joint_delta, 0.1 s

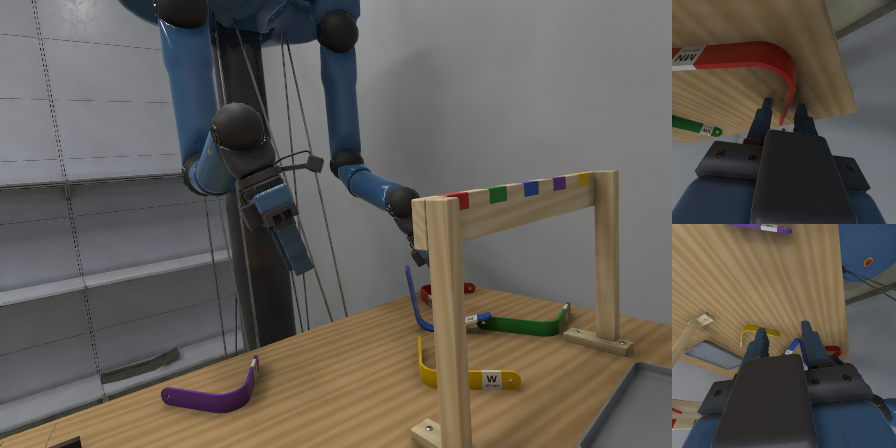R joints 11 -2 108 16 -99 102, 450 -222 946, 16 25 -95, -94 33 -7, 48. L joints -17 -8 86 -26 -65 -113, 431 201 801, 34 31 -89, -67 74 0, 34. Torso joints 804. Base. Camera 977 -547 1078, -78 61 -12, 62 78 -9

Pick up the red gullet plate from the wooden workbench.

R500501499500500500500 L500500499500502498500 B500500500
